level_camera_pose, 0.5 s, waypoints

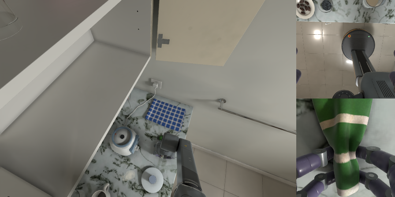R 104 936 177, 0 100 0, 98 0 -19, 19, tips 22 -21 174, 22 18 173, -22 18 173, -22 -18 173. L -7 237 -517, 0 100 0, 37 0 93, 151, tips 22 88 176, 22 -88 176, -22 -88 176, -22 88 176. Camera 1852, 0 85 53, 100 0 0
R526734294500600500598500481019t500500500i500500500m500500500r500500500 L498559121500600500537500593151t500500500i500500500m500500500r500500500

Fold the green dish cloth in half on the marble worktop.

R526734294500600500598500481023t500499500i500502501m500502501r500498501
